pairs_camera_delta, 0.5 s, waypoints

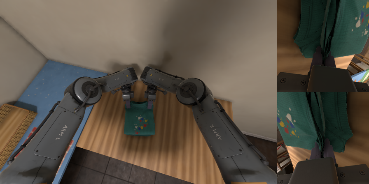R 79 103 771, -7 87 49, 0 -49 87, 9. L -70 100 773, 6 86 50, -1 50 -87, 9. Base. Head 0 66. Camera 806, 0 -41 -91

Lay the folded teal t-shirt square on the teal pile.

R: position x=+1 y=+0 z=+8 rotation rx=+0.6 ry=+0.1 rz=-0.2 grip=-5 | L: position x=+0 y=+1 z=+6 rotation rx=-0.1 ry=+0.0 rz=+0.0 grip=-4
